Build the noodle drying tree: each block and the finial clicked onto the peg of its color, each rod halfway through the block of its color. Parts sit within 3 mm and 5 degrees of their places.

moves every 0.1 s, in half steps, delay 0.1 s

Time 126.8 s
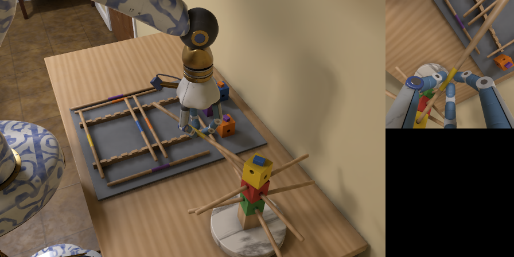C543 R505649404501600498569501573014t500486647i512509646m487509647e430555400

R506500495
hold
hold
hold
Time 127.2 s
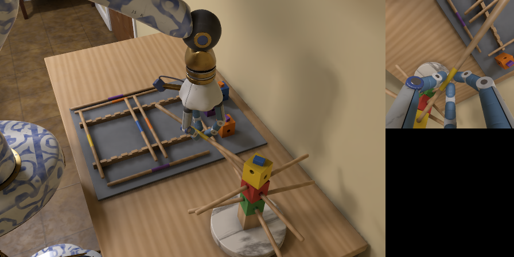C543 R507650403501600498569501573014t500486647i512509646m487509647e431555399

R504498495
R509498490
R517498484501500502500
R523498480
R529498471
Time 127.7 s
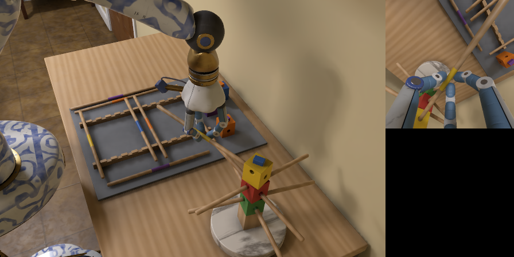C543 R508649401501600498569501573014t500486647i512509646m487509647e433556399

R533500466
R541500462
R541500460
R536500465
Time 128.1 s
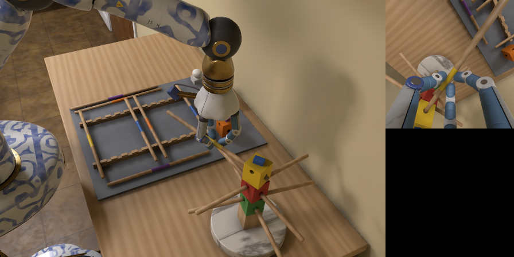C543 R516649394500600499569501573014t500486647i512509646m487509647e438560396

R527500473
R517500484
hold
hold
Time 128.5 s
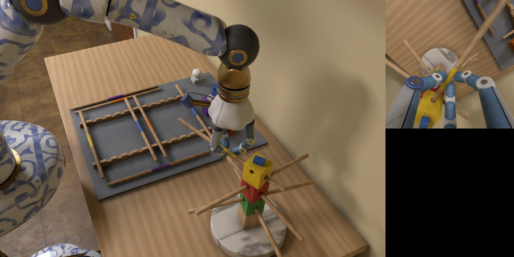C543 R521649388500600499569501573014t500486647i512509646m487509647e443565394

hold
hold
hold
Rt500501500i500499500m500499500
Rt500499500i501500500m499500500
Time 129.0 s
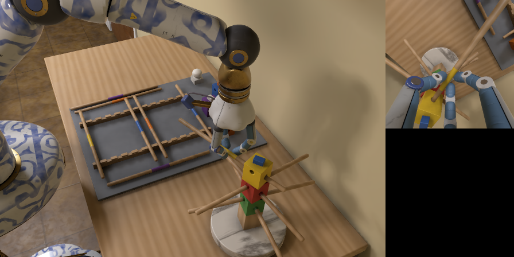C543 R522649388500600499569501573014t500486647i512509646m487509647e443565394

R497500503t500498500i501501500m499501500
R482500518t500498500i502501500m498501500
R465500533t500497500i503502500m497502500e473478521
R447502551502502501500t500496500i503501500m497501500
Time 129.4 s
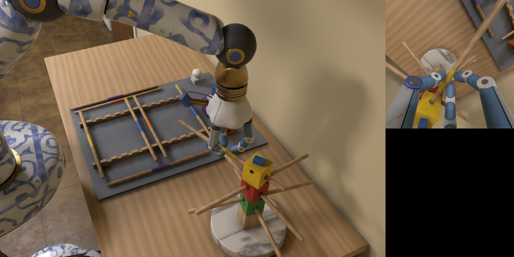C543 R519649391500600499569501573018t500483647i514510646m486510647e442564394

R438502561t500497499i502500500m498500500
R447502551t500499499i501499500
R462500535
R482500518
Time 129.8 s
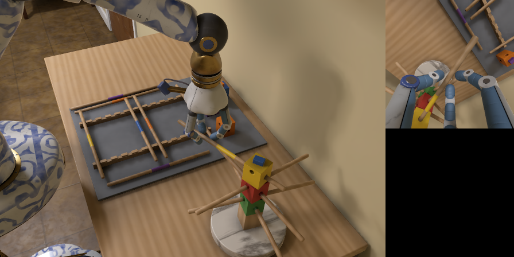C543 R508650401500600499569500572022t500480647i516510646m484510647e433557399

hold
hold
hold
Rt500503501i498498500m503498500
hold
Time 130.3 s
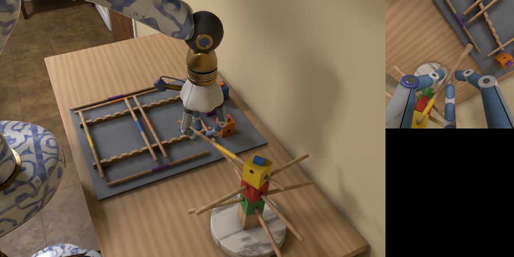C543 R507650403500600500569500572022t500481647i516510646m484510647e432556400

Rt500503501i498498500
Rt500505500i498499500
Rt500505499
R498500499t500506498
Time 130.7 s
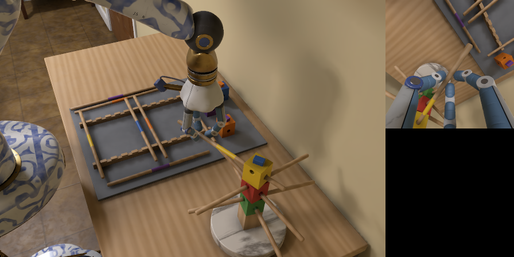C543 R507650403500600500569500572016t500485648i514508647m486509647e432556400

Rt500508497i499498500m501498499
Rt500508497i498497500m501497499
Rt500508497i498496500m502495499
Ri498494499m502494498
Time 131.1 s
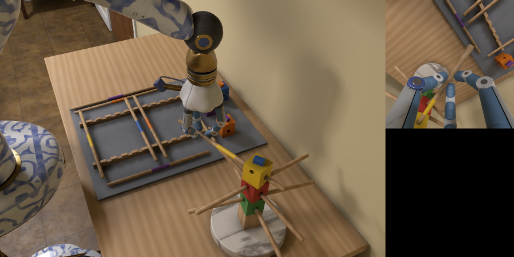C543 R507650403500600500569500572014t500487647i514509647m486509647e432556400

Rt500508496m503493498
Ri499494498
Rt500501499i501499499m500499499
R500494500
R501490498
R504492493m500499500
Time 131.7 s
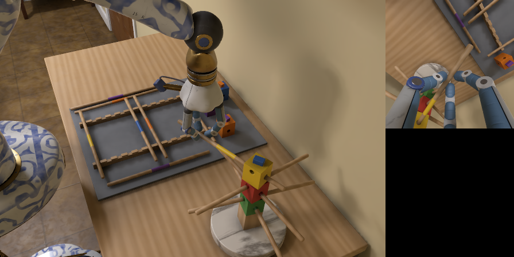C543 R507650403500600500569500572015t500486647i514509647m486509647e431556400

R510496486i499500500
R521500479
R529500473
R534500469
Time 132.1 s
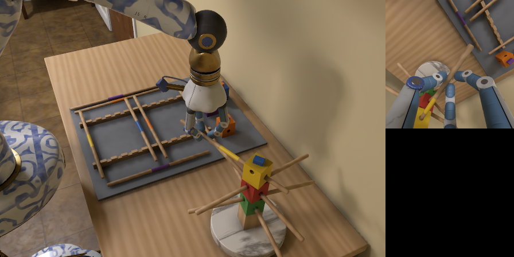C543 R509649400500600500569500572015t500486647i514510647m486509647e433557399

R536500465
R538500463i500499500
R538500463t500501500
R532502470m500499500
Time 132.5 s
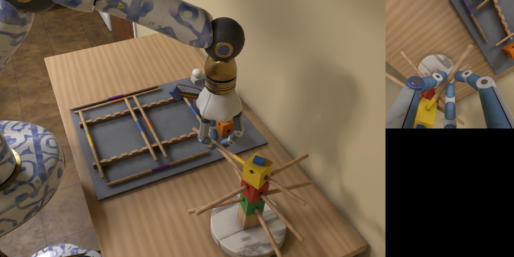C543 R516649393500600500569501572015t500486647i514510647m486509647e439561396

R524500476
R512498487t500501499
hold
hold
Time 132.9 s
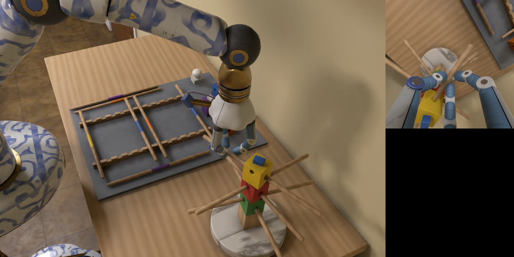C543 R522649388499600500569501572016t500486648i514510647m486509647e443565394

hold
R500500500
Rt500501500m500499500
Rt500499500i501500500m499500500
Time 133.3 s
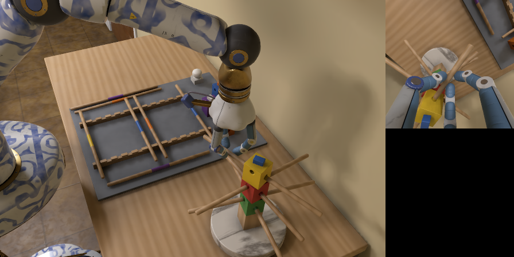C543 R522649388500600500569500572016t500486647i514510647m486509647e443565394

Rt500498500i501501500m499501500
Rt500498500i502501500m498501500
Rt500497500i503502500m497502500
Rt500496500i502501500m498501500
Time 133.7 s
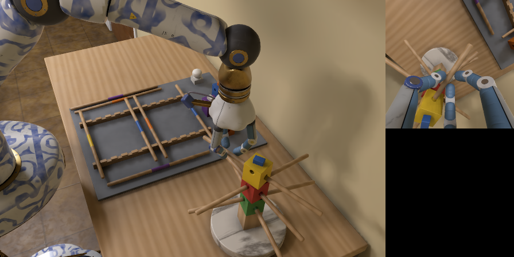C543 R522649388500600500569500572019t500484647i515510647m485510647e443565394

Ri501500500m499500500
R500498500t500499499i500499499
R500480500
R498460501m500499500
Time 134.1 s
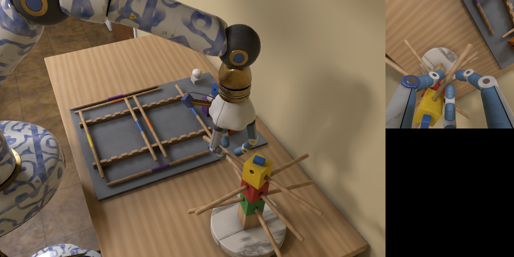C543 R522648388500600500569501572023t500481647i516511647m483511647e443565394

R478452512499502502500
R452456527499504502500
R422476545499508502500
R397502559499510504500
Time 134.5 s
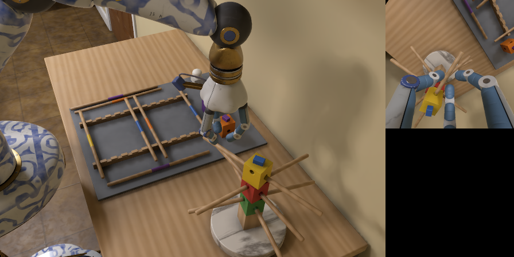C543 R515639392500600499571501570022t500481646i516510646m483510647e438560395

R387524562496510505500
R387536562496512505500
R389542563498514506500
R389546563498514506500
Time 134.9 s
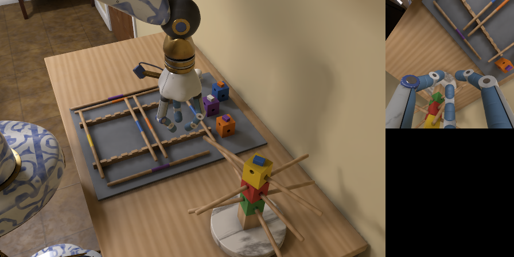C543 R492645405497600498577504564022t500481646i516510646m483510647e421550399

R392550562498514508500i500499500
R392552562498514508500
R394554562498516506500
R394556560496516505500
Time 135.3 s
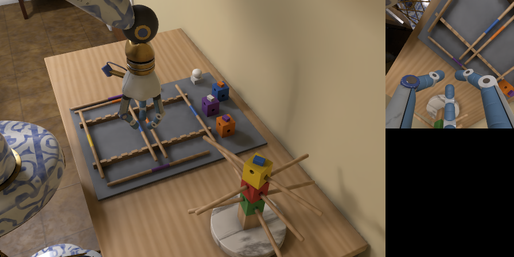C543 R469655418493600496583508556022t500481646i516509646m483510647e411545401

R397558559496514505500
R399560558498512506500
R400564556498512506500
R402570554499512504500
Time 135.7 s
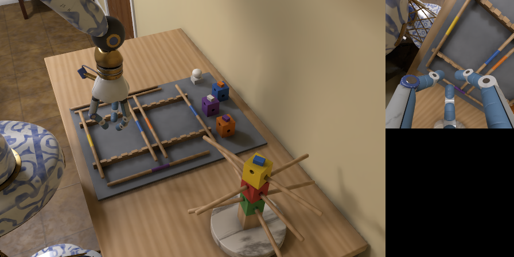C543 R448668431490599495588511547022t500481646i516509646m483510647e407545405

R414572550499510504500
R430568540499508504500
R455558526
R475544513502502501500
